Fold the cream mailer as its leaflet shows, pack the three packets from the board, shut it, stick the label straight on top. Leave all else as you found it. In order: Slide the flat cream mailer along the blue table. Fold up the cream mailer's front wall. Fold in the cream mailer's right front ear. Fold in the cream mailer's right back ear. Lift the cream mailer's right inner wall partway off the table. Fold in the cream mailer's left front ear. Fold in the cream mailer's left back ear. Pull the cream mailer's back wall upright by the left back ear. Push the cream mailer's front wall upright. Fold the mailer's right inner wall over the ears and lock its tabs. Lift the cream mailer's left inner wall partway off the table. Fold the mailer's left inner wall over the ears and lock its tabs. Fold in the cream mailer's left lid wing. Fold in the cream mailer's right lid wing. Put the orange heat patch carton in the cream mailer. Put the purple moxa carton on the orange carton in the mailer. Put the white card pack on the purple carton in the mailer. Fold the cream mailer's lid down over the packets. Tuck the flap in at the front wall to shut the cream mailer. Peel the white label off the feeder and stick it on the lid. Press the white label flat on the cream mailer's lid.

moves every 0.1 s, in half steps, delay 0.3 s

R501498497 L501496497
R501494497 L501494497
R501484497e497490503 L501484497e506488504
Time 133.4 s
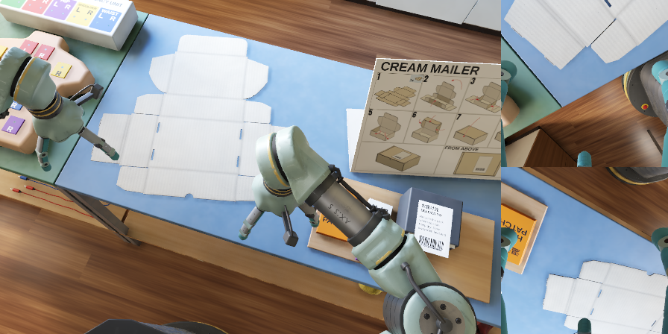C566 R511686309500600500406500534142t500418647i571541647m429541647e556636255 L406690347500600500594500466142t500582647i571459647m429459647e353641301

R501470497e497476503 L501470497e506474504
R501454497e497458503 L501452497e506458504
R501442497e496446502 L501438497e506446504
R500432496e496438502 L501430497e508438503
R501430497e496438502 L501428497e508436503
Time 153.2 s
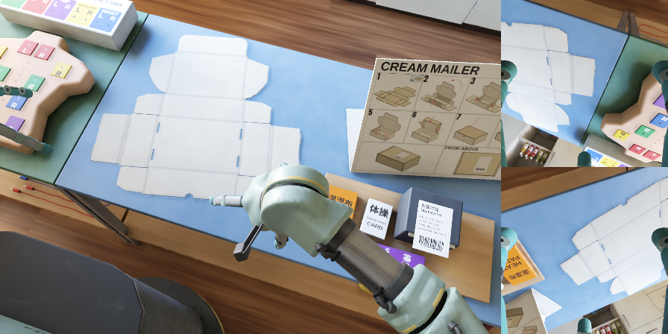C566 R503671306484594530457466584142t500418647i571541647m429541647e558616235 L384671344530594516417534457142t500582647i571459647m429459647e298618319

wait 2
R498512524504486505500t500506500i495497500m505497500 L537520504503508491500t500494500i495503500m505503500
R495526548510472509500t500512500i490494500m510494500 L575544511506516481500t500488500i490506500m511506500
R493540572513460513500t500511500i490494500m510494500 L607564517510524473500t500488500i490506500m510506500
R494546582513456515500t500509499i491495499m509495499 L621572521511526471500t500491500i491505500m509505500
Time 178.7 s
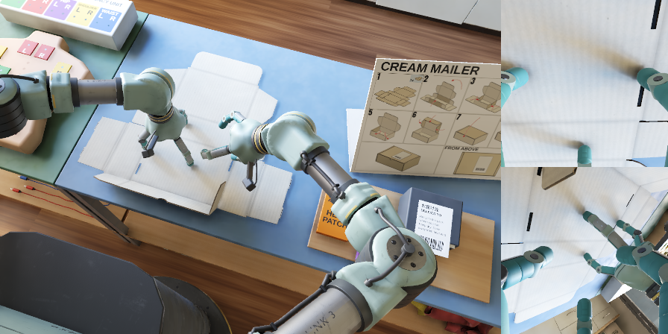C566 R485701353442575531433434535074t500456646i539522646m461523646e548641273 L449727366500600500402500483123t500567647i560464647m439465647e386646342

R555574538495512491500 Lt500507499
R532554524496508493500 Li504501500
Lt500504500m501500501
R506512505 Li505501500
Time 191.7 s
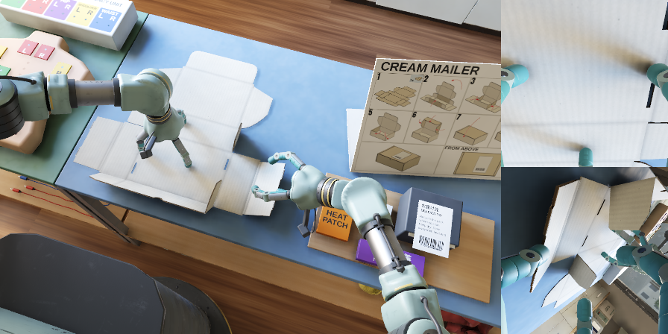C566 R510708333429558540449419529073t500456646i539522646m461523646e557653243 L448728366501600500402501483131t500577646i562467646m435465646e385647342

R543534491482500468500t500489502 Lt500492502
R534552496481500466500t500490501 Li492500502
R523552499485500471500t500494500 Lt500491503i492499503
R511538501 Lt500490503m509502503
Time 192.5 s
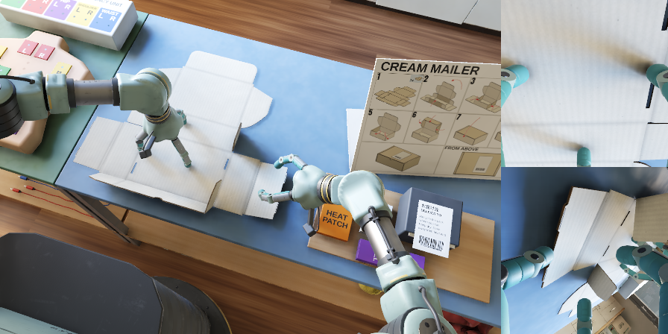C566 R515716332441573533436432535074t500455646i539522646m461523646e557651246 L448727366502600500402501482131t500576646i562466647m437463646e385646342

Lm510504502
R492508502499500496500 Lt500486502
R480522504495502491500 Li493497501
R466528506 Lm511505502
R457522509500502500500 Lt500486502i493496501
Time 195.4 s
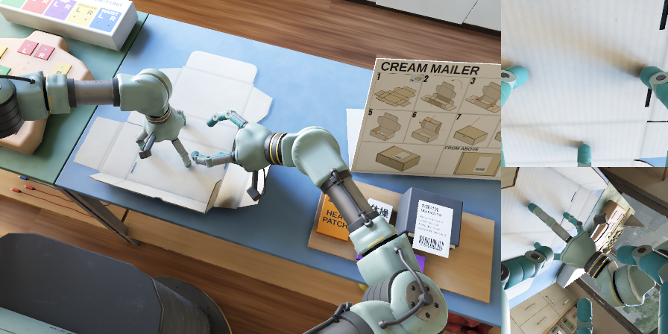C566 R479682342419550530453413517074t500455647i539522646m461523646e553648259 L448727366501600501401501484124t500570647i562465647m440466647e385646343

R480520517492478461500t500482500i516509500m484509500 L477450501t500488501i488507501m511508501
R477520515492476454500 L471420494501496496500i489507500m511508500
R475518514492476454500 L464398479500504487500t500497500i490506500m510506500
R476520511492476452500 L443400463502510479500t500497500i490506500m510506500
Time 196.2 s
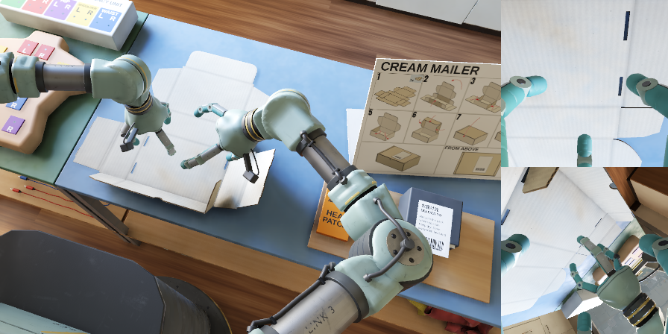C566 R475689345439578510422438509123t500430647i560534647m440535647e545638278 L439711362509600501402509484085t500555647i542475647m459476647e367637346

R465542517498476452500 L407460420501524456500t500481497i472516492m527516492
R462548518500476452500 L416478415499526456500t500495499i495503499m505503499
R455556518502476453500 L425498410499526456500t500501500i507495501m492495501
R453562518504478453500 L433514412497524457500
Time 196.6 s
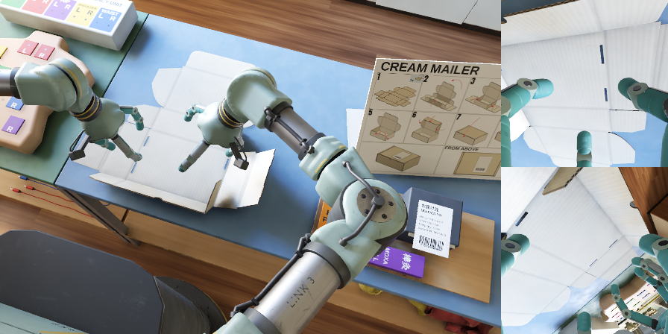C566 R471694348459591501409459499123t500430647i560535647m440535647e536633290 L425702352531595500405531497061t500544646i532482645m469482645e338636340

R451568519505478455500 L443530417498524459500
R455574516506480458500 L456544432497522463500
R462582514504484465500 L475556451497520470500
R475594508503488476500 L492570473497516476500
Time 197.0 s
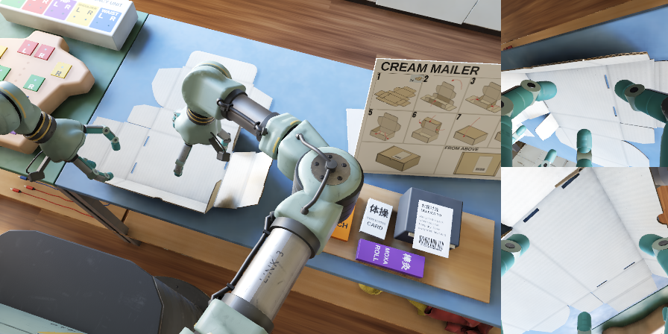C566 R465703351480598498403480489123t500430647i560535647m440535647e526632299 L415703340550587495414550507070t500544646i536479646m463479646e320641330

R487608504 L506580494497514482500
R496600499502496493500 L511572503498512486500
R499578498 L512548505
R499550498
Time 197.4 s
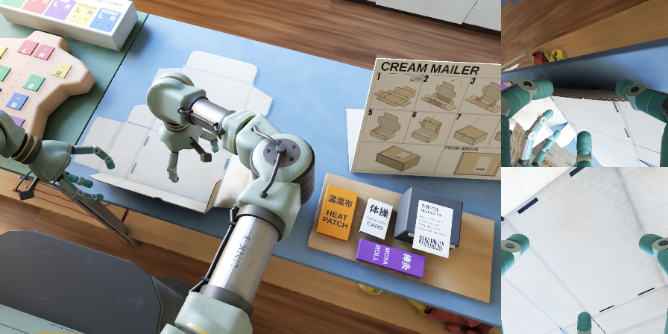C566 R460716353498600499402498480123t500430647i560535647m440535647e511636306 L411711333562577487424563515073t500545646i538477646m462477646e310646320

R501534496
R500528494
R500528494
Rm498501500
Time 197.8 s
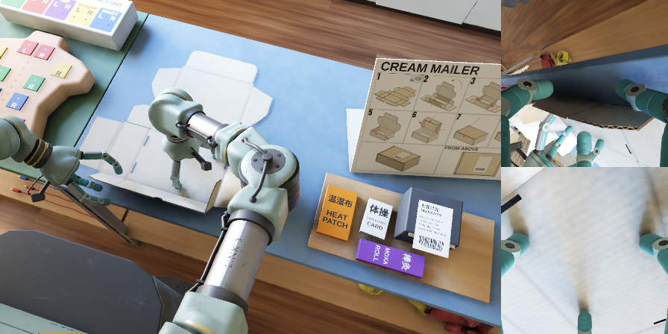C566 R460727354500600500402500479123t500430647i560535646m441535647e506645306 L413719333565574484428567517073t500545646i538477646m461477646e312652319

Ri500501501m497501500
R502528493
hold
Rm496501500
Ri500502501
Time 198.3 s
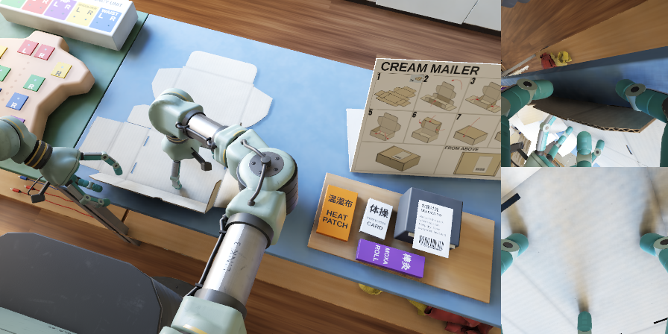C566 R460728354499600500402499479123t500429646i561534646m441534646e506645306 L413719333565574484428567518073t500545646i538477646m461477646e313653319

Rm495501500
hold
L502500501
Rt500501501m494502500
hold
Ri499502501
Rm493502500
hold
Ri499502501 L501496504
Rt500501500m497500499 L501484523
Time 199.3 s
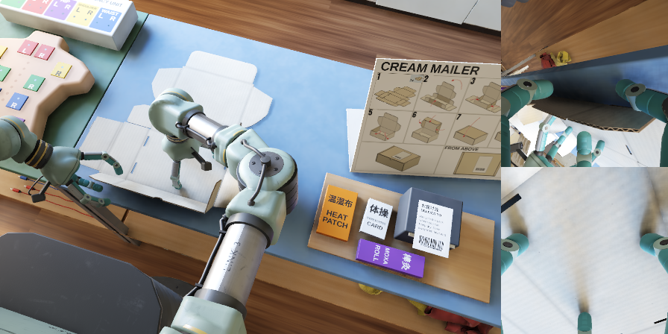C566 R460727354500600500402500479124t500430647i561535646m439535647e506645306 L413719333565574484428567518073t500545646i538477646m461477646e313653319

L503470543499500498500
Ri499502501 L511458557498500494500
Rm498499500 L524450559497500490500
L543450552498500488500
Rm499499500 L558452539498500486500
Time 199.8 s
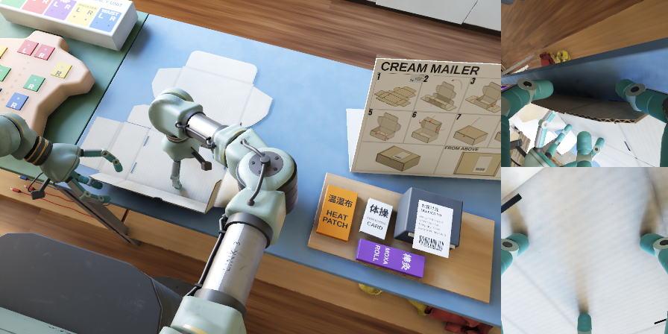C566 R460727354500600500402500479126t500430646i561535647m438536646e506645306 L413717337566574484428568517073t500545646i538477646m461477646e314651321

L572460524498500486500
Ri499503501 L579470505496500487500t500498500e547510530
Rt500502501m500498501 L581484486496500487500
L579496470496500487500t500497500
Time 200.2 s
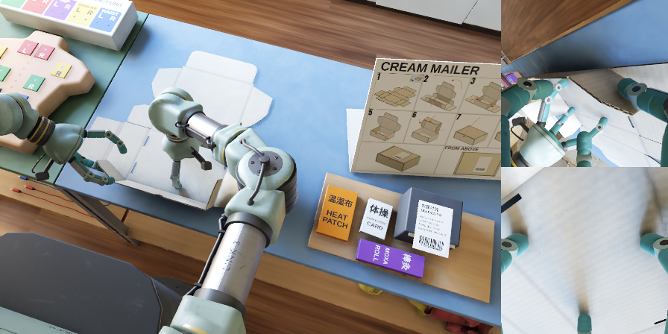C566 R460728354500600499402500479126t500430646i561535647m438536646e506645306 L418711344569570483432571517074t500547646i538477646m461477646e317651324

L566512455498500488500
Rm501498501 L553522448498500488500
Rm501497501 L538528447497500490500t500497500
L525530451497500490500
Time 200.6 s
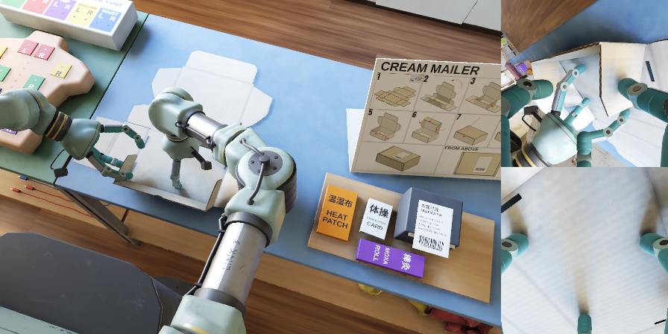C566 R460727354500600499402500479126t500430646i561535647m438536646e506645306 L430707344574565482437576515074t500547647i538477646m461477646e324653327

Rm502497501 L514522464
L505508482
L495478506501500502500t500501500
Rt500502501m502496501 L486446523500500506500
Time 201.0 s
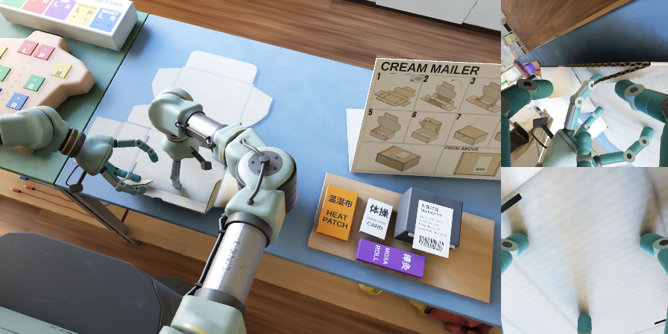C566 R460727354500600499402500479125t500430647i561535647m438536646e505645306 L437711335578559481442580514072t500543646i538477646m461477646e326660326

Rm503496501 L476420530503498510500t500502500
L468410533503498511500
Ri498503500m503496502 L478424551503496516500t500502500
L495448579504494520500
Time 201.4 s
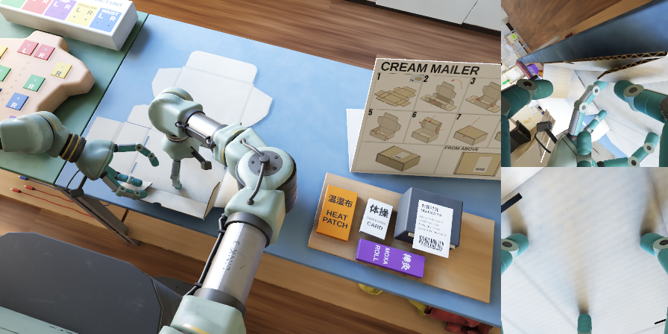C566 R460727354500600499402500479126t500430647i561535647m438536646e505645306 L437709335578560481442580514072t500543646i538477646m461477646e326659326

Rm504496502 L512478609504492522500
Rm504496502 L518500628504490522500
L508520636504488520500
Rm505495502 L491534636503486518500
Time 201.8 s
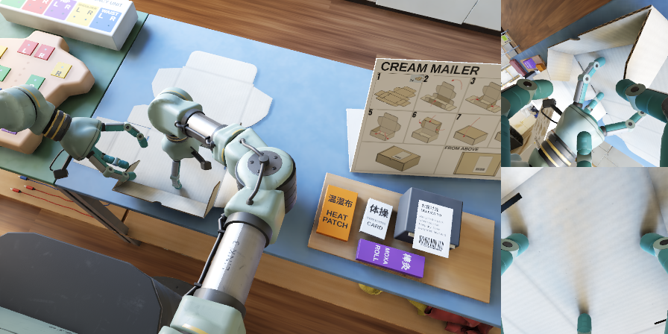C566 R460727354500600500402500479126t500430647i561535646m438536646e506645306 L433698342574566483436576515073t500545646i538477646m461477646e324649330

Rt500503501 L469546633503484516500
L453556627502484514500e542508514
Ri497503501 L447564621502484512500e543514512
L448570610501486510500
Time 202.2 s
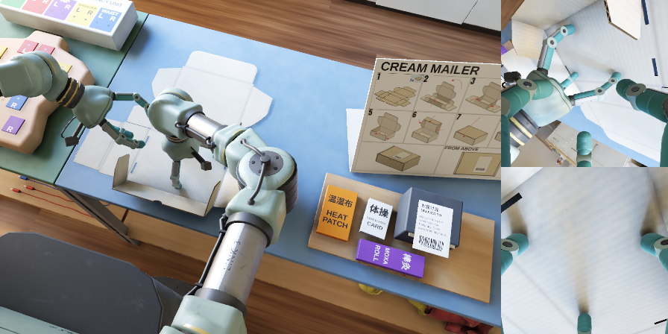C566 R460727354500600500402500479126t500430647i561535646m438536647e506645306 L434700365566574489427567512073t500545646i538477646m461477646e336646337

Rm506495501 L459576592501486510500
L472578571501488510500
Rt500503500m506494501 L484560545
Ri497504502m507494502 L494536523502494506500
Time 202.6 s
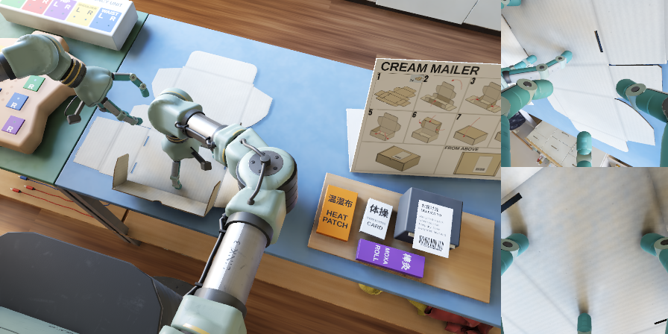C566 R460727354500600500402500479126t500430647i561535646m438536647e506645306 L427709382562578494422563506073t500545646i538477646m461477646e341648338

hold
R501528491
Rt500503501i496503501
Rm507493502
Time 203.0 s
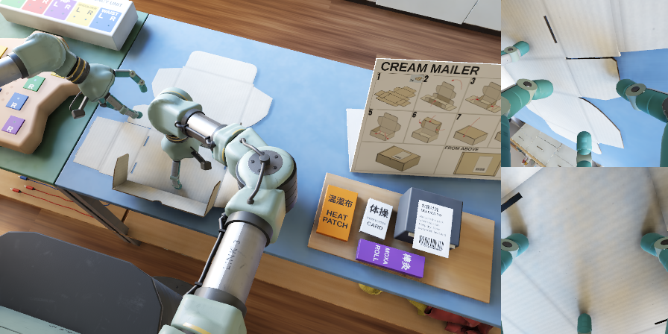C566 R460728354500600500402500478126t500430646i562535646m438536646e506645306 L423719392559580497420560503073t500545646i538477646m461477646e348652339

Ri495503501 L499500498
R501532491m507493503 L502510499
L506520498
R501534491 L513520496
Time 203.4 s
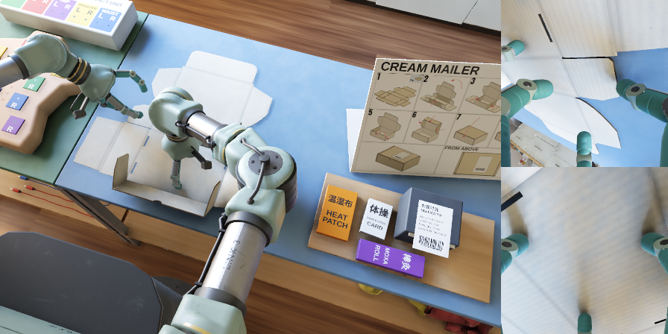C566 R460727354500600499402500478125t500430646i562535647m439536646e505645306 L423720392559581498419559502073t500545646i538477646m461477646e348652339

Ri494503501 L521512494
L527508492
Rm508493502 L530504489499500498500
L522494491498500488500t500503501
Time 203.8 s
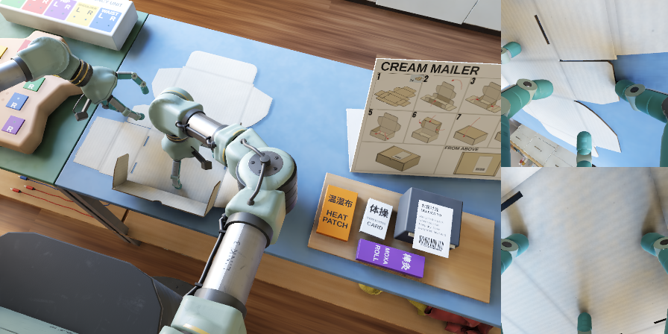C566 R460727354499600500402499478125t500430646i562535647m439535647e506645306 L424722392559581498419559502072t500543646i538477646m461477646e349654338

Ri493503501 L514486492499500475500
L508478491497500463500t500499501
Rt500504502m508493502 L503470491497502457500t500497501
L505464490496502453500t500494500
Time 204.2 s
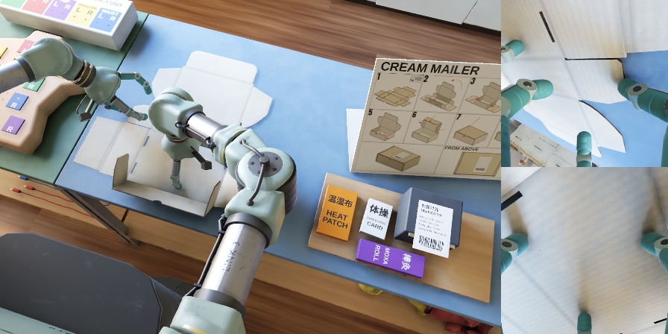C566 R460727354499600500402499478125t500429646i562535646m439535647e506645306 L426721391560580499420560503075t500548646i538477646m461477646e350654339

Ri492503502 L509456489496504453500t500490500
L521452485494508454500t500487500
Ri491503502 L536452481495512456500t500484500
Rt500505501 L556456477495516464500t500482499
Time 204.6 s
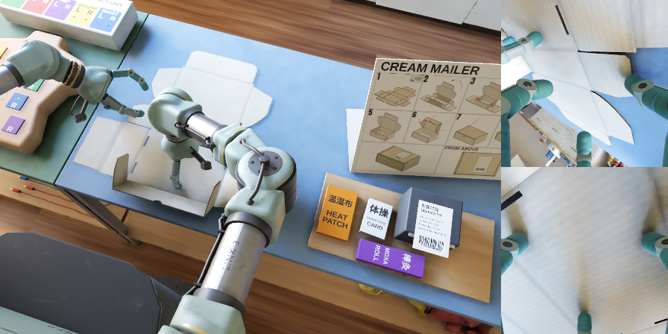C566 R459727354500600500402500478125t500430647i562535646m439535647e506645306 L425717391574567498433574503080t500555647i538477646m461477646e345658335

Ri490503502 L573464472494516473500t500481499
Ri489502502m505497502 L584478468494512481500t500485499
R499534490m504499502 L587494471t500498501
Ri489500503m503499502 L579512478t500509503
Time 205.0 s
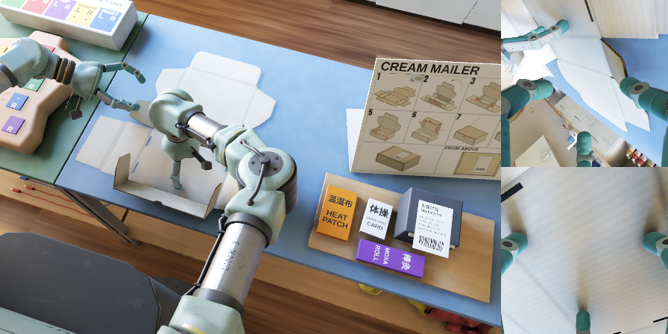C566 R460727354500600501402500478124t500429647i563536646m442531647e506645306 L427708390585553493448585506072t500543646i538477646m461477646e345661334

Rt500506501i490498503m503499502 L574524482t500515504
Rt500506500m502500501 L570534483t500513502
Ri491497502m501501501 L561542481t500510501
Ri491496502 L549548483t500508501
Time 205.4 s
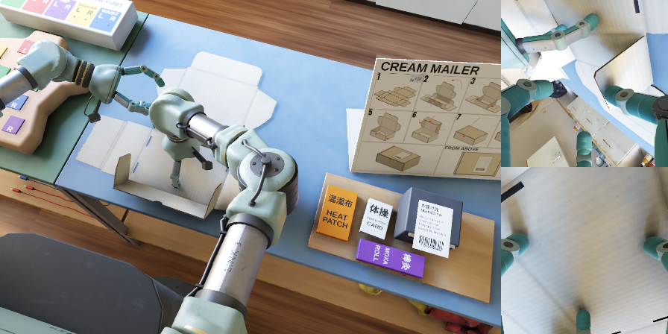C566 R460727354499600501402500478123t500430647i560540646m442532647e506645306 L440707385587548488453588507066t500534646i538477646m461477646e352663334

Ri491495502m500502501 L538548486t500506500
Ri491494502 L523536493t500505500
Rm499503501 L511516497t500503500
Ri491493503m498504501 L504480499
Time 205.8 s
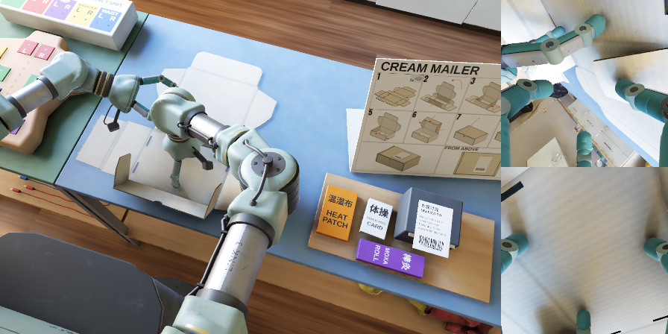C566 R460727354499600501402499479123t500430646i559541646m442532647e506645306 L449714383588547488454588506073t500545647i538477646m461477646e359667334

Ri491492503 L498452499t500503501
Rt500506502i491491503m497505500 L486426502501500502500
Rm496506500 L471414502500498506500
Rt500507502i491490503 L447410504500496515500t500499500
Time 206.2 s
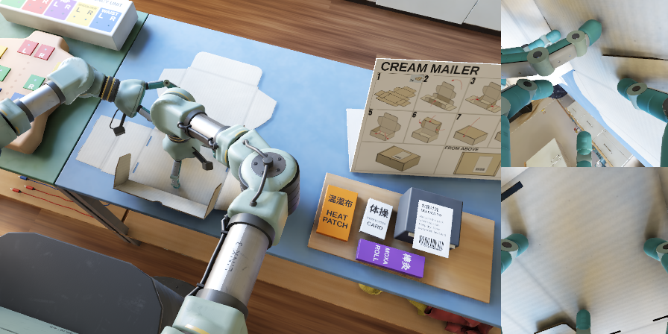C566 R460727354498600501402499479123t500430646i559540646m442532647e506645306 L451715382588547488454588506075t500547647i538477646m461477646e363669333

Ri491489503m495507499 L432414502501494518500t500497499
Ri491488503m494508499 L440438502501494516500e428442511
Rm493509498
Ri492487503 Lt500499500
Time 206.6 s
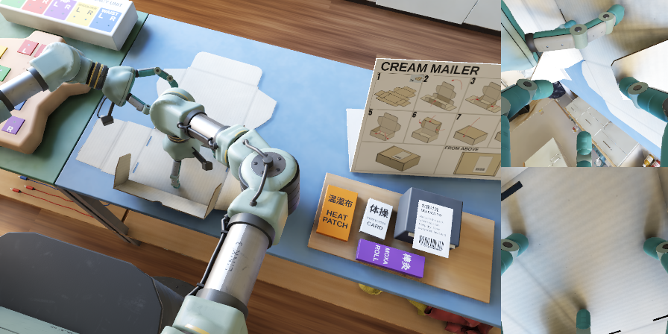C566 R460727354499600501402499479123t500429647i560540646m443532648e506645306 L446703383586551490450586506075t500548647i538477646m461477646e354663335

Ri492486503 L498496499501500502500
Rt500509502i492486503 L502496499
Rt500510502i492486503m500501500
Ri492486503
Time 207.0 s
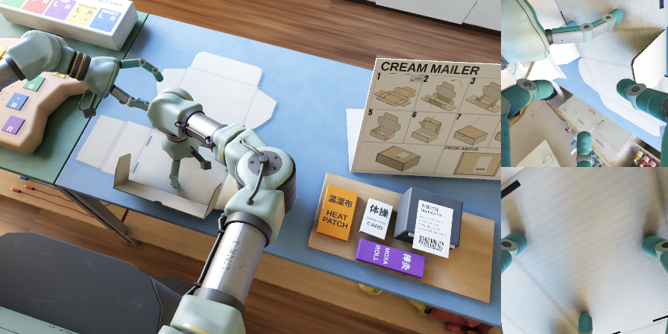C566 R459728354500600500402499479128t500428646i560538646m437538646e505645306 L440697383583555492445583505074t500545646i538477646m461477646e344656336

Rt500511502i493485503m501500501
Rt500508502i494489503m501499501 L509500516499496496500t500504500i504498500m496498500
Ri493492502m507495502 L521500548500490485500
Rt500511502i489491502m512492503 L536504577499482477500
Rt500514502i485489502m516489503 L542510592500480473500
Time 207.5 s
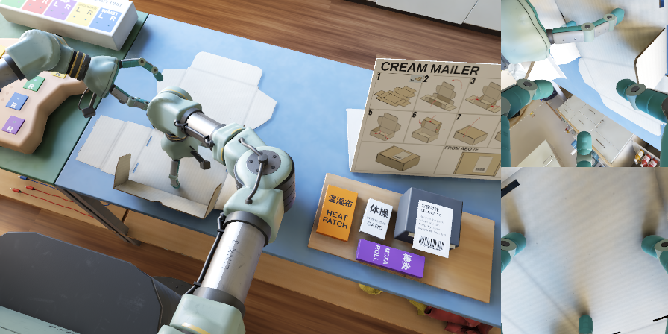C566 R459728354500600499402500480129t500427646i560537646m437538646e505645306 L440697383583556492445583506073t500545647i538477646m461477646e344656336

Rm516490503 L542522583499480475500
Rt500513502i486490503m515490503 L535540560501484481500
Rt500512502i488491503m513492503 L530556537500488487500
Rt500510501i490492502m510493502 L526568515
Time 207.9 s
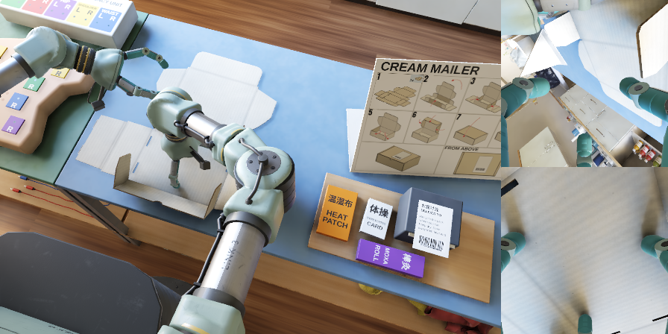C566 R459728354500600500402500479129t500427646i560537646m437537646e505645306 L444697392588548497452588502081t500549647i542475646m458475646e353659337

Rt500508501i492493502m508495502 L518566499
Rt500507501i494494502m506496501 L507548481
Rt500506501i495495502m504497501 L496522468500502500500
Rt500505501i497495502m503497501 L490496461500506500500
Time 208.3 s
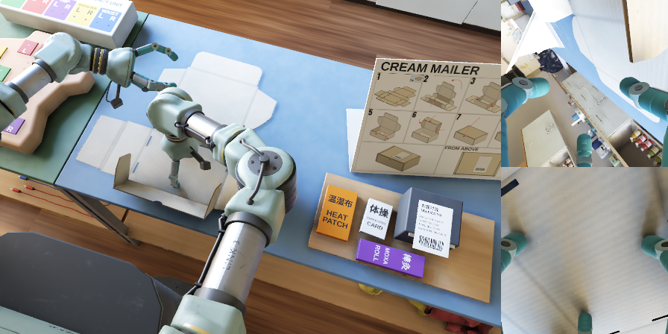C566 R459728354499600500402499479125t500428646i560537646m440536646e505645306 L449704401592540503461592499081t500549647i542475646m458475646e367663336

Rt500504501i497496502m502498501 L487480458499512498500
Ri498496501 L487470458499518498500
Rm501498501 L487468456499522498500
Rt500503501 L484470453498524499500
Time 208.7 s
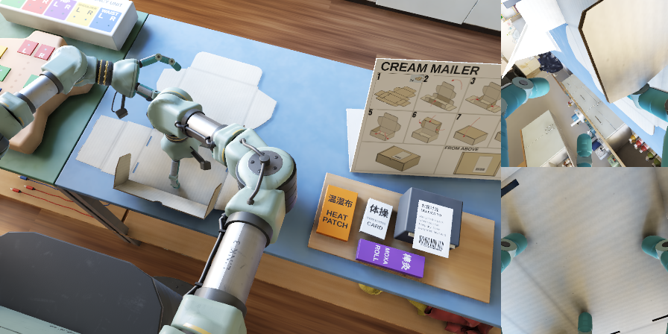C566 R459728354499600500402499479125t500428646i560537646m440535646e505645306 L449710397592539503461592499081t500549647i542475646m458475646e366667334

Ri499497502 L482472449499524498500
Rm500499501 L482476447501524498500t500503500
L481482445507524496500
L483488443513526494500
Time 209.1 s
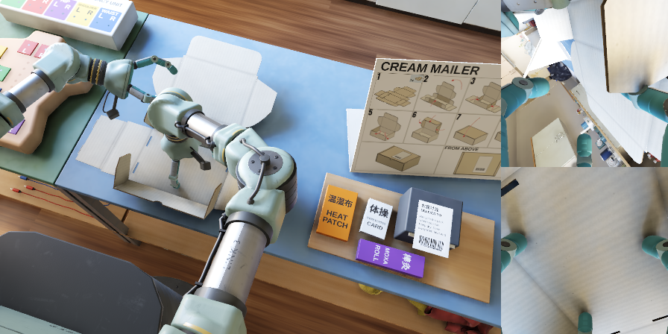C566 R459728354499600500402500479125t500428646i560537645m441536646e505645306 L447704391592538494462593504080t500547647i542475646m458475646e361667334

Ri499497501 L480496441521528494500t500504500
L480502441525528492500
L480506441531530491500t500505500
L478512442534530490500
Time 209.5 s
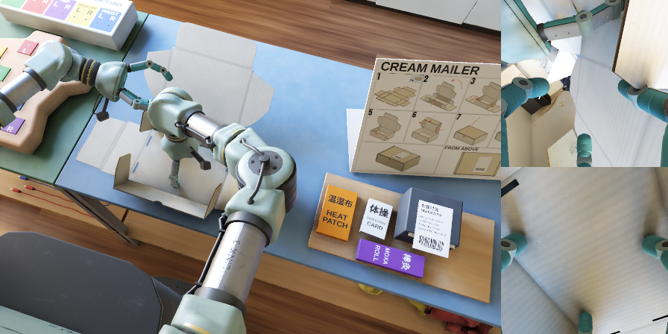C566 R459728354499600500402499479125t500428646i560537646m441536646e505645306 L444700383592536483466593514080t500547647i542475646m458475646e355667333

L479516444536528489500t500506500
L479522444540528486500t500507500
L479526446542526485500
L480530450543524485500t500508500
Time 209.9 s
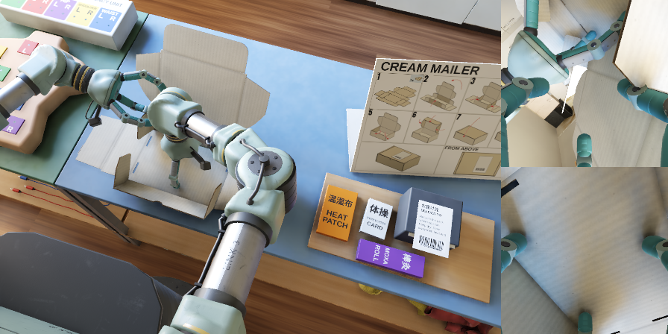C566 R459728354499600500402499479125t500428646i560537645m440535646e505645306 L441700375590535476473591533080t500546646i542475646m458475646e351669331

R507522489499502498500 L483530457538518486500t500509500
R512496486499504498500
R516482485499506498500 Lt500511500
R514480485 Lt500512501
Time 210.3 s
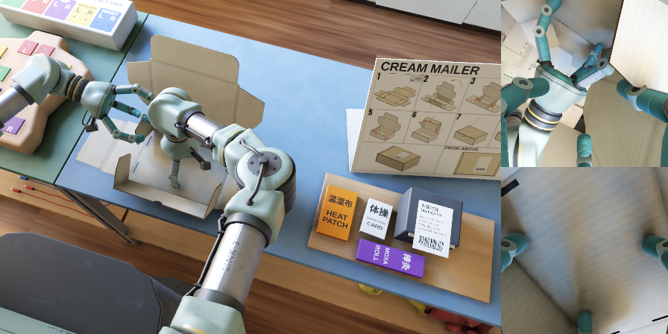C566 R459728354499600500402499479125t500428646i560537645m440535646e505646306 L438701367589535471486582556079t500546646i542475646m458475646e347673326

R508482491500504500500 L500514492498502501500t500513501
Rt500499500i501500500m499500500 Lt500513501
Rm499500500 Lt500513500
R500496500 Lt500513500
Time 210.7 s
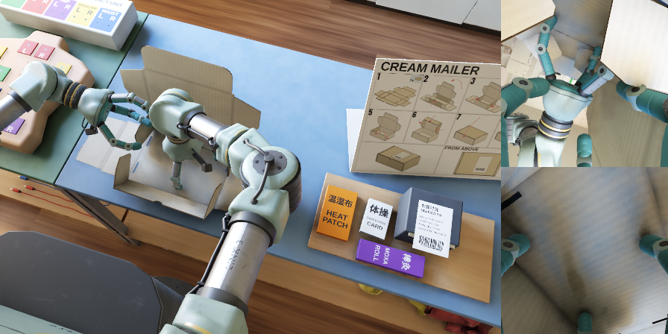C566 R461727353500600500402500481123t500431647i559535646m440535647e508644306 L437703365589535472492575566079t500545646i542475646m458475646e344676323

hold
hold
Lt500514499
R502498499
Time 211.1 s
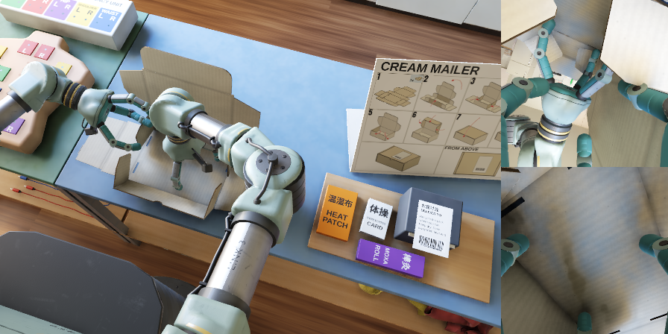C566 R461725352500600500402500482124t500430647i560535647m439535647e508643306 L436702364589535471492574566080t500547647i542475646m458475646e344676323

hold
Lt500514499
R501498498
hold
R501498498
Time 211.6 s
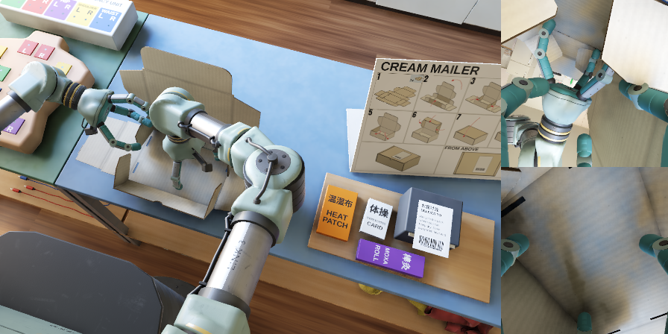C566 R461725352500600500402500482124t500430647i560535647m439535647e508643306 L436702364589535471492574567081t500548647i542475646m458475646e344675323

hold
R500494500t500504500i497498500m503499500
R495466497501504504500t500512500i490494500m510494500
R489430493500508508500t500512500i489494500
R486408481498514515500t500509500i489494500m510494500 Lt500514500
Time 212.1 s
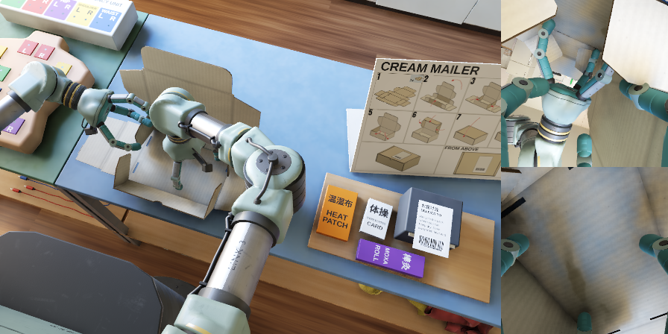C566 R461725352500600500402500482123t500430647i560535647m439535647e508643306 L436702364589535472492574567081t500549646i542475646m458475646e344675323

R485402471498518521500t500504500i489494500m510494500e551440489
R487412456498524528500t500503500i489494500m510494500
R486420448498528534500t500505500i496497500m509495500
R486434440499532538500t500507500i496497500m504498500 Lt500514499
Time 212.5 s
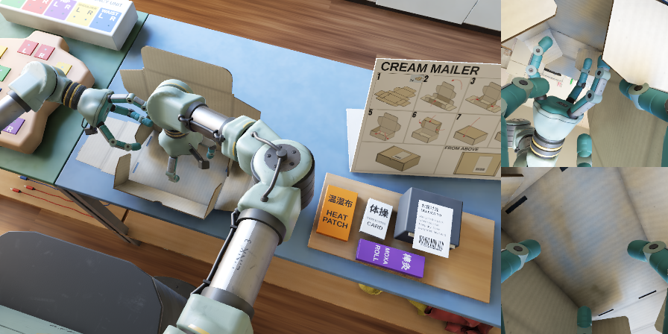C566 R459716351495600500401495487098t500442647i548528646m450529647e511639306 L436702364589535472492574567081t500549647i542475646m458475646e344675323

R483444436500532542500t500509500m503498500
R478458434503532543500t500499500i496498500m504498500
R473472431505530543500t500511498i482490496m519489496
R468486428505528543500t500502500i497499500m503499500
